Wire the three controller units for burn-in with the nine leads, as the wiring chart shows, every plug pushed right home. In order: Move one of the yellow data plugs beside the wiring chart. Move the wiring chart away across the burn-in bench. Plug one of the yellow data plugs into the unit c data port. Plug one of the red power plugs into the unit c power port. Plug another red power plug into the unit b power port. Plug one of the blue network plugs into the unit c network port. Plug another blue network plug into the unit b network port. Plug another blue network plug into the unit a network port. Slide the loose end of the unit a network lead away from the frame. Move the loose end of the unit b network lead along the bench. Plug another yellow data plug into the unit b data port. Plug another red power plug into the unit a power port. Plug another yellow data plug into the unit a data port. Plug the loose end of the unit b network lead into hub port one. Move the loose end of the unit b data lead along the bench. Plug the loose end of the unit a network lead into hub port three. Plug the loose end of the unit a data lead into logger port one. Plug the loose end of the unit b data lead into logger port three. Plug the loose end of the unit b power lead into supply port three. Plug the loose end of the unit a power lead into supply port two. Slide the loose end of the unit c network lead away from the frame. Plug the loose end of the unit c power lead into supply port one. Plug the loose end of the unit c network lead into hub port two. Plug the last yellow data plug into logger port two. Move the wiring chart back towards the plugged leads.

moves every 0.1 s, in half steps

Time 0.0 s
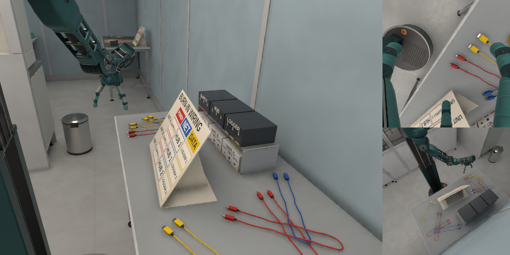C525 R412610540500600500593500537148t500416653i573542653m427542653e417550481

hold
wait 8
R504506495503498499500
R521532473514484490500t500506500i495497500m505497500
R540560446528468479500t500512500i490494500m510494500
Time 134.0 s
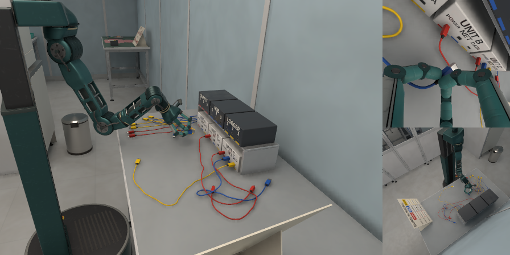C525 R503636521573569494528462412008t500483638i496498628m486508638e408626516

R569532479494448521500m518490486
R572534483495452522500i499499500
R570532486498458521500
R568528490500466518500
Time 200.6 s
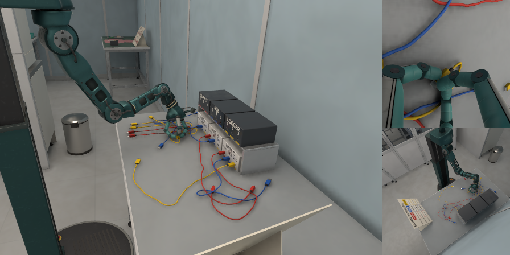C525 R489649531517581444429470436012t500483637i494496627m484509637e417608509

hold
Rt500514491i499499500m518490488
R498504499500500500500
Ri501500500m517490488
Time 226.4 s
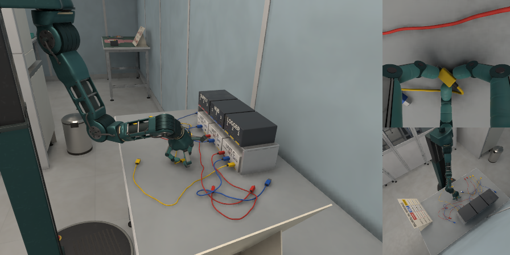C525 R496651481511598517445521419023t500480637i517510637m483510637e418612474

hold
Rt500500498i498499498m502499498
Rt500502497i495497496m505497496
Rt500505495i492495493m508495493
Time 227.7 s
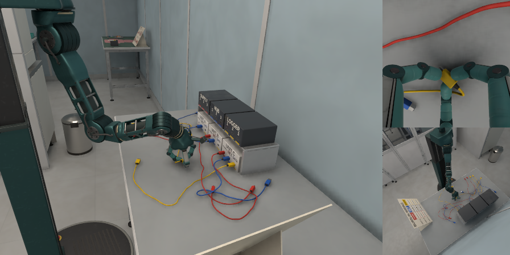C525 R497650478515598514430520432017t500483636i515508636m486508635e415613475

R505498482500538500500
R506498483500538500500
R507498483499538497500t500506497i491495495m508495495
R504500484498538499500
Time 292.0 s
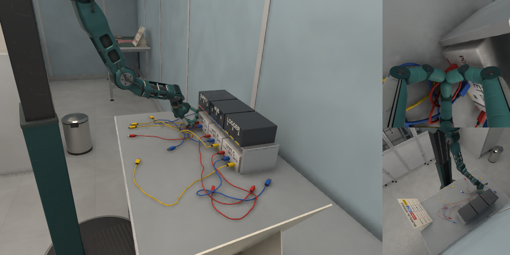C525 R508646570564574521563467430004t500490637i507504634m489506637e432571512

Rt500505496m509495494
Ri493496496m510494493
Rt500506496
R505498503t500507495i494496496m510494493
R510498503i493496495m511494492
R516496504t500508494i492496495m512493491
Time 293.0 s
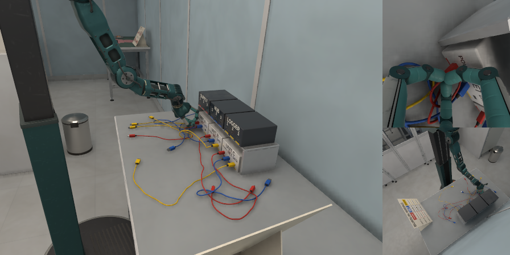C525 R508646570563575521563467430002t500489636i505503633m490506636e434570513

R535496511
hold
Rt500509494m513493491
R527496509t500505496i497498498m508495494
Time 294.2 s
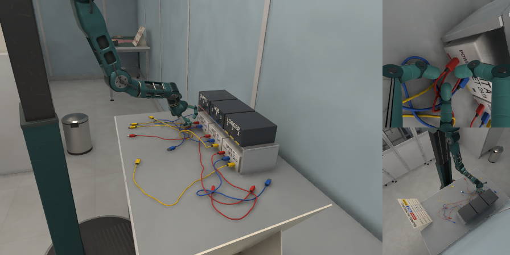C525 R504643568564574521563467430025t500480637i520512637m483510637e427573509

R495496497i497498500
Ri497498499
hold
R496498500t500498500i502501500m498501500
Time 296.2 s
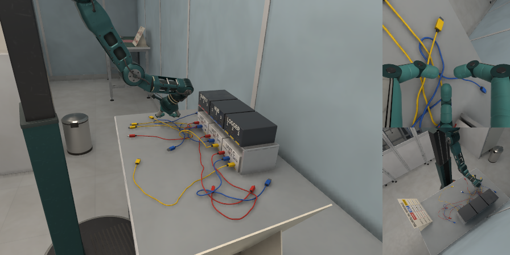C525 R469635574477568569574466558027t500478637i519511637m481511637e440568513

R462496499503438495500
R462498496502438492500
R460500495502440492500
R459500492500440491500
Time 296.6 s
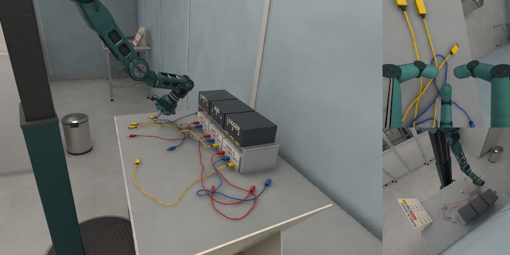C525 R460634572452569555540462583027t500478637i519511637m481511637e444564520

R459500492500440491500
R458504490500440491500
R456506489500440491500
R456508489498440490500
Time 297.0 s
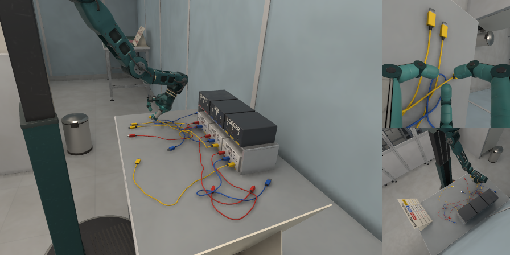C525 R451635569438573530499460592027t500478637i519511637m481511637e441563526

R455510486497440489500
R454512485496440491500
R450516483496440491500
R451518481496440491500
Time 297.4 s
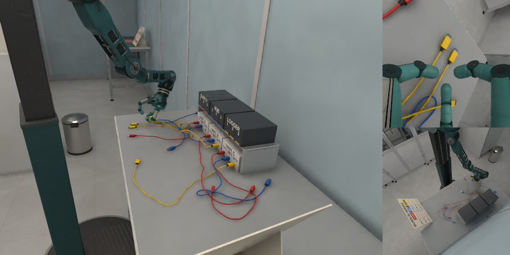C525 R441638565437577500457465583027t500478637i519511637m481511637e434565530

R449522481494440490500
R451524481493444492500
R468516488496464495500
hold
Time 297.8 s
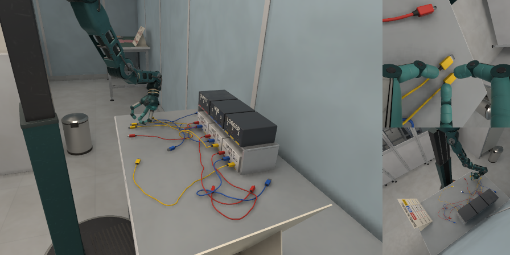C525 R433642561444580477431470566027t500478637i519511637m481511637e425567531

hold
hold
hold
R500516491
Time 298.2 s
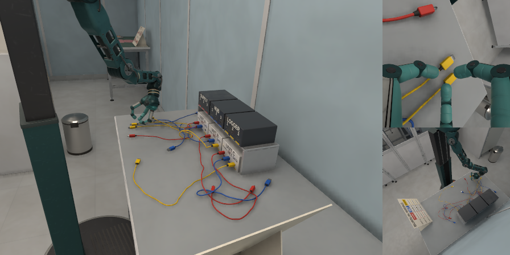C525 R433642561444580478431470566027t500478637i519511637m481511637e425567531

R499530484
R499534484
R498526490
R496518495
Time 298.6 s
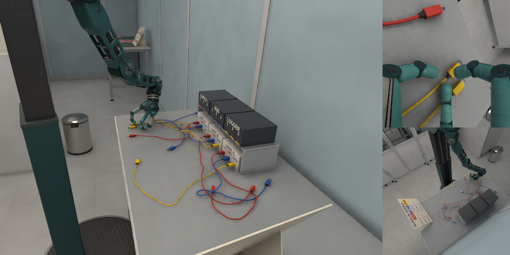C525 R433648558444580478431470566027t500478637i519511637m481511637e426567531

R491510500
R485504503
R481502502
R481502502
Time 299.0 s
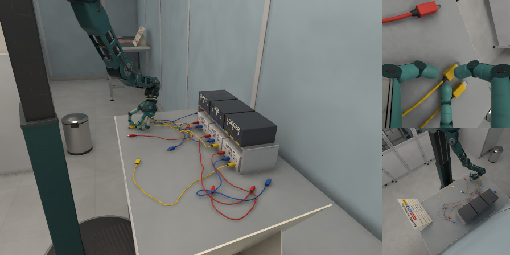C525 R430649559444580478431470566027t500478637i519511637m481511637e424567531

R483500502
R481502502
R482502500m499501500
R489502499
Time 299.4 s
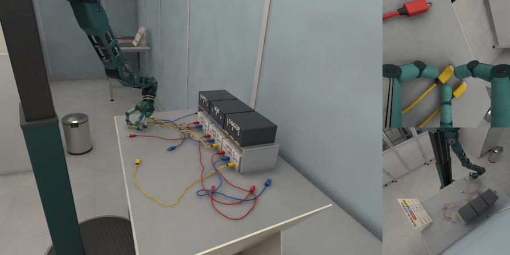C525 R427650559444580478431470566027t500478637i519511637m481511636e422568530

R495502497
Rt500499500
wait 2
Rt500499500
R496502498t500502500i497498499m502499500
Rt500505500i495497499m504498500
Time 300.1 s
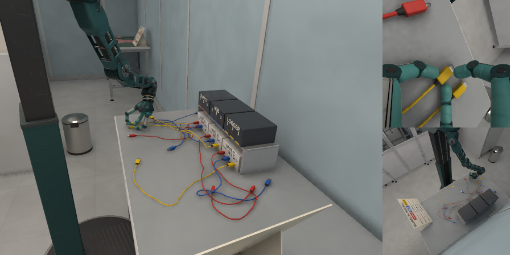C525 R427650559444580478431470566026t500479636i518510637m481511636e422568530

hold
Rt500504500i496498500m504498500
Rt500504500i496498500m504498500
Rt500498500i496498500m499500500
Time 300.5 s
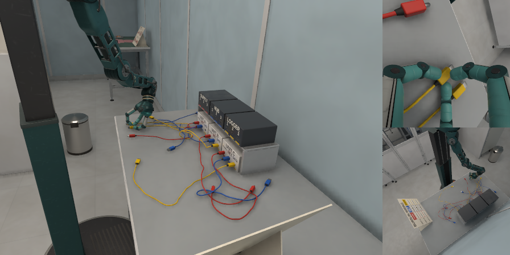C525 R426650559444580478431470566017t500483637i513507636m484509637e422568530

Rt500498500i496498500
Ri496498500
Ri496498500
Ri496498500
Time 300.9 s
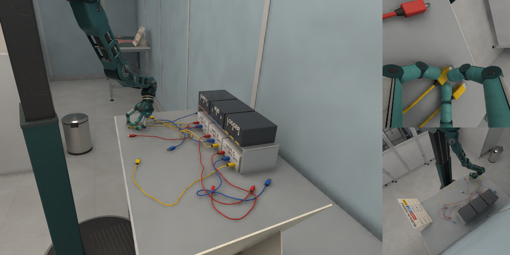C525 R426650559444580478431470566016t500481637i509505636m483510636e422568530

Ri496498500
Ri496498500
Ri496498500
Ri496498500
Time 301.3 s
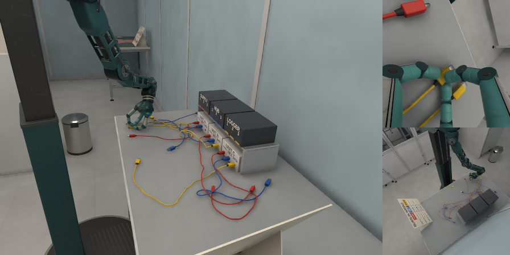C525 R426650559444580478431470566012t500481637i504503636m483510636e422568530

Ri496498500
Rt500504498i497498497m503498498
Rt500505498i496498497m505497498
Ri496498496
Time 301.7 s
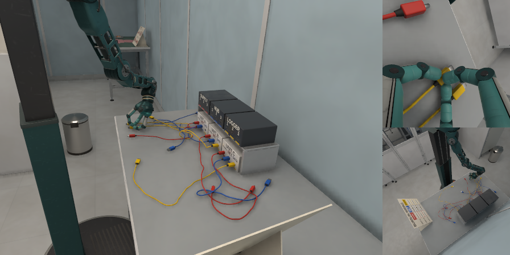C525 R426650559444580478431470566009t500483636i502501635m484509636e422568530

Rm505497498
Rt500505498i497498498m506497497
Ri497498498m507496496
Rt500506497i497498498
Rt500507496i497498498m508495495
R500498500
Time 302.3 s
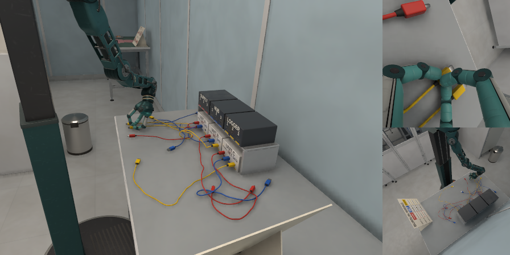C525 R426650559444580478431470566009t500483637i498499632m484509636e422568530

R506476501500502500500t500508496i496498498m510494494
R521452502503506499500t500509495i496498498m511494493
R561448504510524494500i496498498m512493493
R598458506516542490500t500509494i497498498m513493492
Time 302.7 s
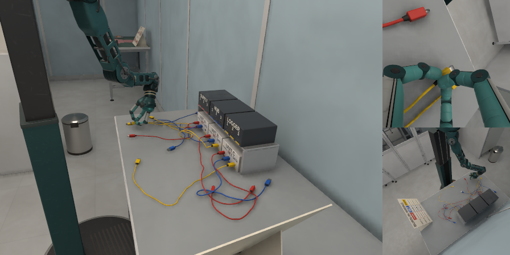C525 R432642560444582485435469570011t500483637i495497630m484509637e422570525

R613466504520552492500t500510493i498499498m513492491
R604472504521554495500i498499498m514492490
R586478499520556497500
R570482496519556498500t500511492i498499498m515491488
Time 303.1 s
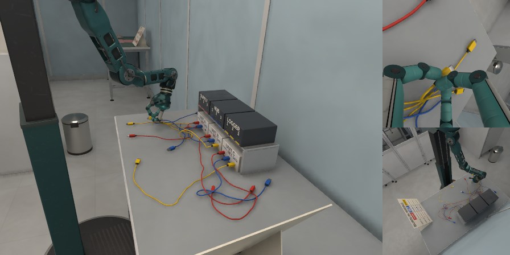C525 R453636561448584518465460584013t500483637i492496628m484509637e431570520

R556484493518556500500t500510493i499500500m514492490
R546488490517558502500t500507495i504502503m510494493
R534492486517558506500t500506496i505503505m508495494
R528494485516556508500
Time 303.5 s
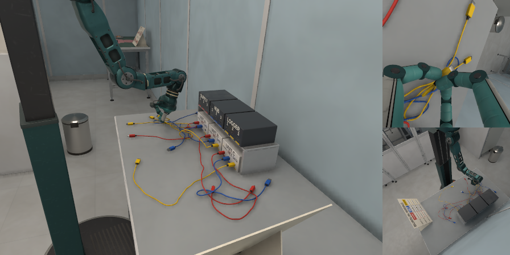C525 R464633560461579548502449586011t500483637i494497629m484509637e432571512

R522498484515556510500
R515500483514558512500i501500501m509495494
R512502481513558514500t500508495i499499499m510494493
R512502481511556514500t500509494i497498497m512493492
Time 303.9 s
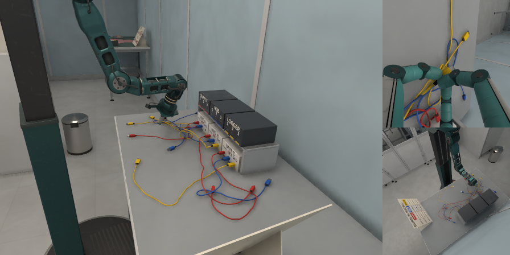C525 R468633557479570568540442571011t500483637i495497631m484509637e427574504

R512504481511556514500
R512506481510556516500i499499499
R512508481507558517500t500506496i503502503m508495494
R514508482505558516500
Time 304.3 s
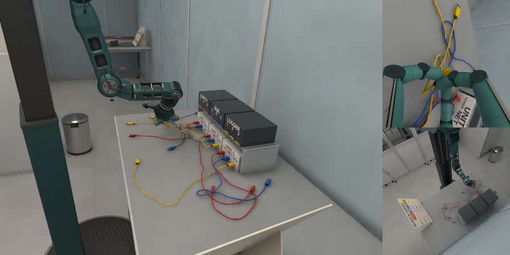C525 R471634554501564576571445545012t500483637i493496629m484509637e420576499

R518510482505556516500
R523512482504556518500
R528512485502558517500t500507495i500500499m510495493
R534510486500558518500t500508494i498499498m511494492
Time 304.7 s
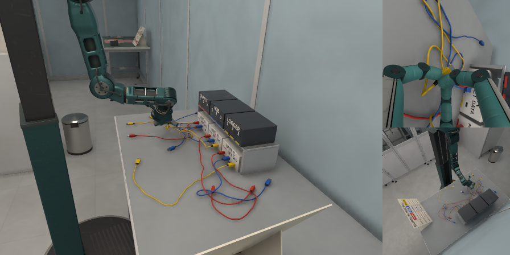C525 R477636550525564573588454510010t500483637i496497631m484509637e415577497

R540510487498558517500t500509494i497498497m512493491
R545512487496556516500t500506497i501501502m508495495
R550512490496556516500t500506496
R561510491494558515500
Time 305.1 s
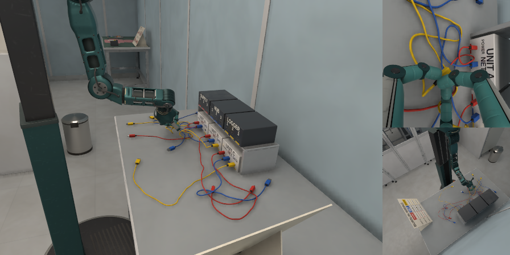C525 R487639547544570557590465473011t500483637i495497630m484509637e414577497

R569512493493558514500
R575512494491558513500t500508495i499499500m511494493
R581514497489556512500t500510494i497498498m512493492
R583516500488552510500t500511493i496498497m514492490
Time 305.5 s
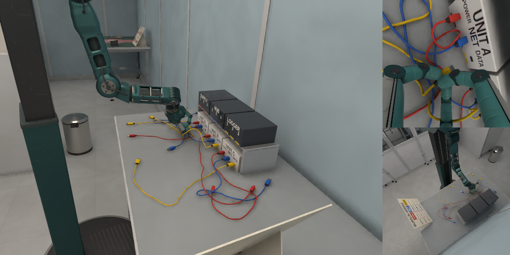C525 R502642545555578531575471441011t500483637i495497631m484509637e422575500

R571520505492532507500t500512492i495497496m515491489
R554518510496512503500t500513492i495497496m517490488
R529512506t500513491m518490487
Rt500512492i499500500m516491488
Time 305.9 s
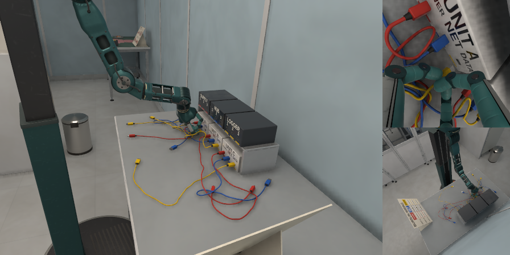C525 R514645546556580520566470431015t500485637i490494626m483510638e434572504

Rt500508495i504502505m512493492
Rt500507496i506503506m511494493
R500500500
hold
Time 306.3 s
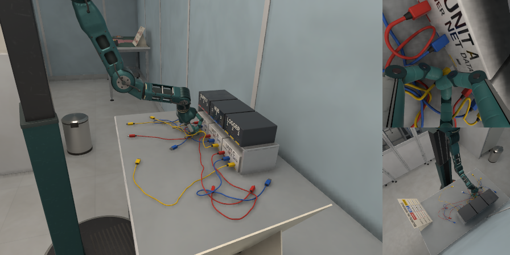C525 R514645546556580520566470431012t500484638i493496630m483510638e434572504

R504500502t500508494i501500500m512493492
R508500502499498502500t500510494i499499499m514492491
R513500505497496501500t500510493i498499498m515492490
R515500506497496501500t500507495i501501502m511494493
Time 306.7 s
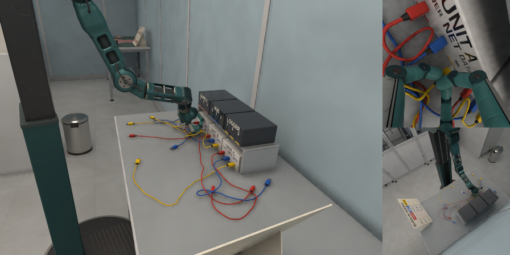C525 R515645547556581520567470433012t500485638i493496630m483510639e436571504

R515500506497496501500
R512500504
R510500503
R510498503t500508494i501500500m513493491
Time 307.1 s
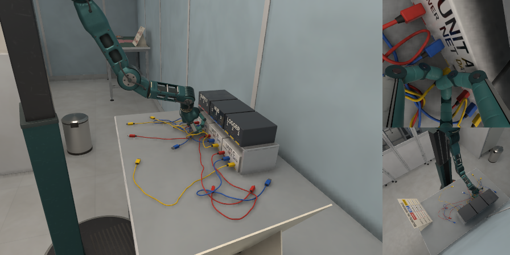C525 R517645547555582520569470434012t500485638i493496630m483510639e439570506

R512498504t500510494i499499499m514492491
Rt500511493i498499498m516491489
Rt500512492i497498497m517490488
Rt500513491i496498496m518489486
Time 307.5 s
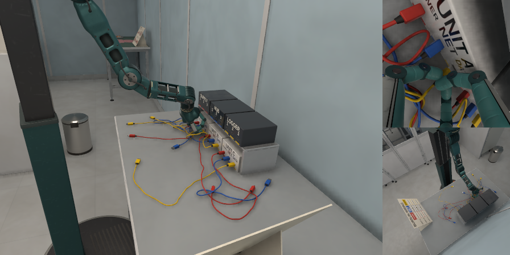C525 R517645547554582520569470434013t500485638i491495629m483510639e440569506

Rm519489486
hold
R504496502497498496500
R499496502495494493500
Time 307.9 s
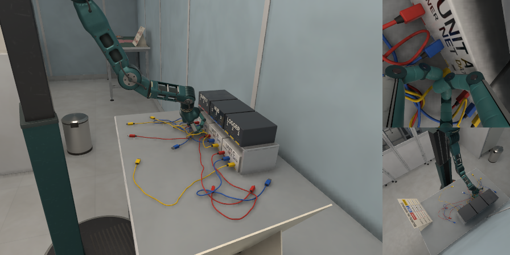C525 R517645547555581519569469435015t500485637i489493626m483510639e439570506

hold
R503500504
R507498504t500512492i501501502m518489487
R512498504t500513491i500500501m520489485
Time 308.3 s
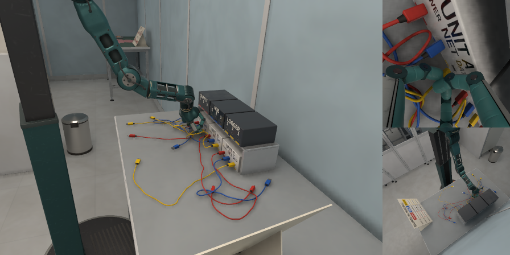C525 R517645548556581519570466437015t500486637i489493626m483510639e439570506

R512498504
Ri499500499
hold
hold
